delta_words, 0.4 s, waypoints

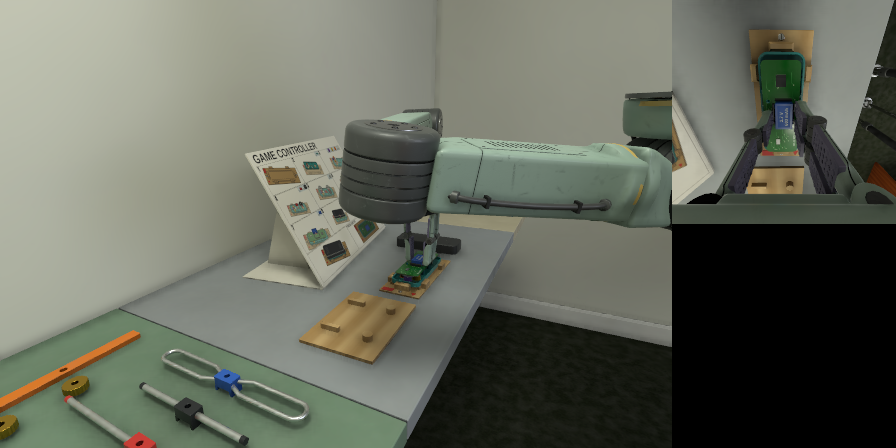R 156 288 750, 0 100 0, 85 0 -52, 28. Base. Camera 342, -1 28 96, 100 4 0

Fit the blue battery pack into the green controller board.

R up 5 tipaway 0 close 1 B500500500
